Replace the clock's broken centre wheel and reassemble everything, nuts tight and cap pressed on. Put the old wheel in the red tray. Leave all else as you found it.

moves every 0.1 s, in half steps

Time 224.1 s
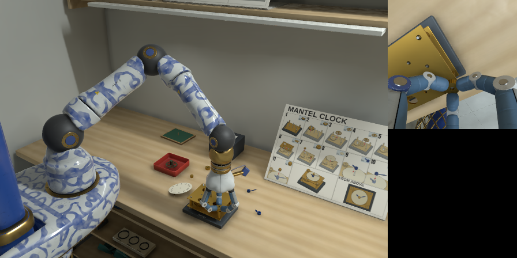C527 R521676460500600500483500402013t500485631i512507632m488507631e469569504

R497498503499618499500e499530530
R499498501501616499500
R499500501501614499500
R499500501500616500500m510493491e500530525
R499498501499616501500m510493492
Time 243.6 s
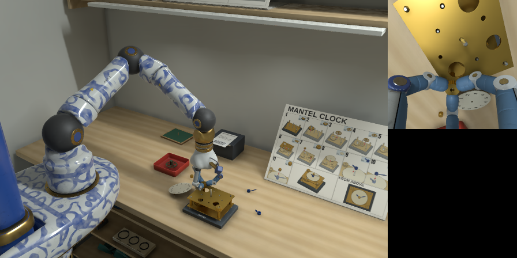C527 R509677491500600500400500499013t500485631i513507631m487507631e448576529

R500500500500498500500t500502499i497498498m503498498
R500500500500494500500t500499500i500501500m500501500
R500502500500490500500i501501500m499501500
R500502500500480500500t500498500i502501500m498501500
R500500500500444500500t500498500i502501500m498501500
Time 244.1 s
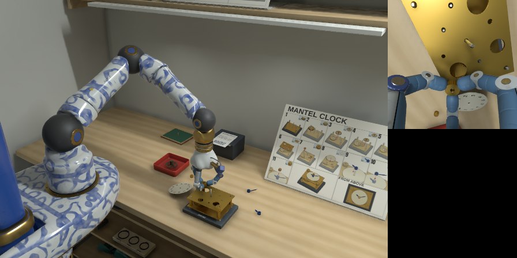C527 R509677491500600500401500485018t500483631i515508631m486508631e448576529

R500500500499408501500t500498500i502501500m498501500e504480484
R501498499499390501500
R500498500500386500500t500499500e505474480
R500498500500386500500t500499501i501501501m499501501
R500500500500384500500t500498501i501501501m498501501
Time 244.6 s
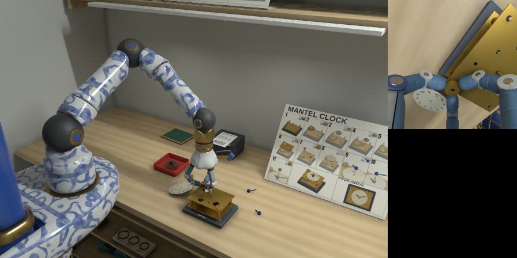C527 R509677491500600500462500407022t500481632i517509632m484510631e449569524

R500500500501386501500e508472472
R499498499499386501500
R500498500499384501500m499500501
R500498500500384500500
R501498499501386501500e510474467
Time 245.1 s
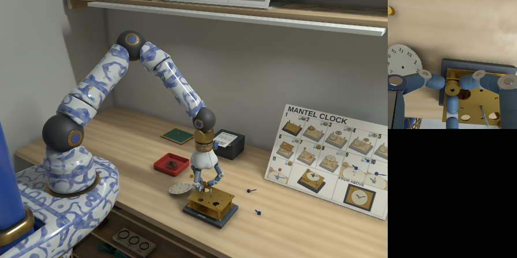C527 R509676491500600500555500416025t500479632i517510632m482510632e452561515

R500498500500386500500
R501500501500386500500
R500500500499386501500
R500498500499386501500
R500498500500384500500e508482463
